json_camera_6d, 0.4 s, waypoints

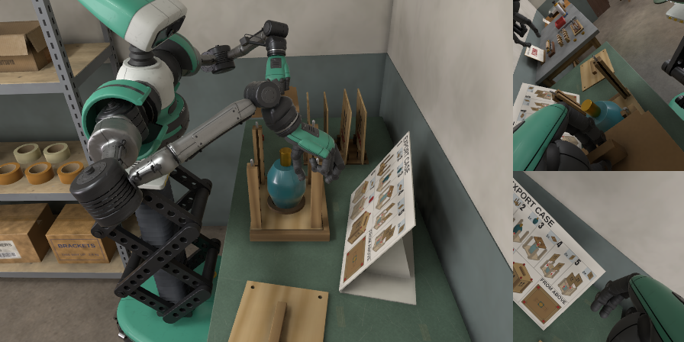R 126 8 892, 6 82 57, 100 -1 -9, 41, tips 15 19 124, 24 74 125, 6 74 126, -10 41 66, -21 40 59. L 54 -231 1358, 6 81 58, 4 -58 81, 7, tips 15 -36 124, 23 -57 125, 5 -57 124, -10 -43 56, -22 -42 51. Base. Camera 899, -6 -82 -57
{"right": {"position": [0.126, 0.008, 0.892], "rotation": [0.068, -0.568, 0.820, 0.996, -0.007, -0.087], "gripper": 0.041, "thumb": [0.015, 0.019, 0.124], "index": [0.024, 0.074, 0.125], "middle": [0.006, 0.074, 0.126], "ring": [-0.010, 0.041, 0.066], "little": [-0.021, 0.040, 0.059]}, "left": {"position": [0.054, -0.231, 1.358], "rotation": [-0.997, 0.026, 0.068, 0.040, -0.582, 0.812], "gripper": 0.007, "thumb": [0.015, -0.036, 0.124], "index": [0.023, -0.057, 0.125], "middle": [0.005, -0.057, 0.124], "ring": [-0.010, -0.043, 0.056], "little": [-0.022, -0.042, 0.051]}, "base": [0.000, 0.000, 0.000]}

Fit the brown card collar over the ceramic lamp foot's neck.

{"right": {"position": [0.126, 0.009, 0.892], "rotation": [0.067, -0.568, 0.820, 0.996, -0.007, -0.087], "gripper": 0.041, "thumb": [0.015, 0.019, 0.124], "index": [0.024, 0.074, 0.125], "middle": [0.006, 0.075, 0.126], "ring": [-0.010, 0.041, 0.065], "little": [-0.021, 0.040, 0.059]}, "left": {"position": [0.057, -0.229, 1.269], "rotation": [-0.997, 0.021, 0.068, 0.043, -0.583, 0.811], "gripper": 0.000, "thumb": [0.017, -0.057, 0.115], "index": [0.021, -0.046, 0.121], "middle": [0.005, -0.048, 0.120], "ring": [-0.010, -0.044, 0.055], "little": [-0.021, -0.041, 0.051]}, "base": [0.000, 0.000, 0.000]}
